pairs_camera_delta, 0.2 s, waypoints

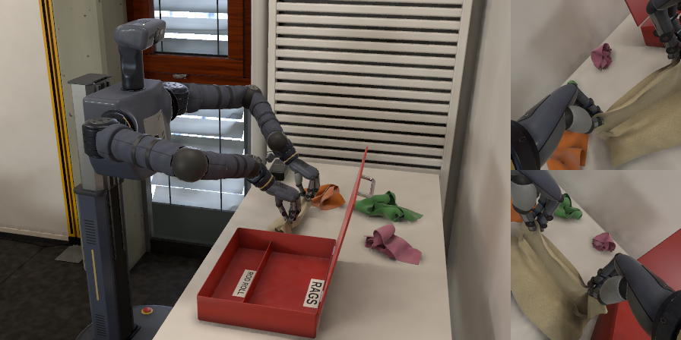R 112 149 1909, 14 92 37, 99 -11 -9, 0, tips 15 35 125, 23 47 125, 4 47 125, -12 47 122, -28 49 110. L 182 95 2073, 11 94 32, -88 -6 48, 0, tips 14 -36 125, 21 -49 125, 4 -47 126, -13 -47 122, -28 -49 109. Base. Camera 1747, 0 -93 -38

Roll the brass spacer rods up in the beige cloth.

R: position x=+0 y=+0 z=+0 rotation rx=-0.2 ry=-0.3 rz=+0.6 grip=+1 thumb thumb_x=+2 thumb_y=+19 thumb_z=-6 index index_x=-3 index_y=-9 index_z=-4 middle middle_x=+1 middle_y=-4 middle_z=-3 ring ring_x=+0 ring_y=+0 ring_z=+0 little little_x=+0 little_y=+1 little_z=+0 | L: position x=-6 y=-9 z=+2 rotation rx=-0.2 ry=-1.0 rz=-0.8 thumb thumb_x=+2 thumb_y=-18 thumb_z=-7 index index_x=-1 index_y=+10 index_z=-4 middle middle_x=+1 middle_y=+3 middle_z=-2 ring ring_x=+0 ring_y=+0 ring_z=+0 little little_x=+0 little_y=+0 little_z=+0 | base forward=+0 left=+0 turn_left=+0.0
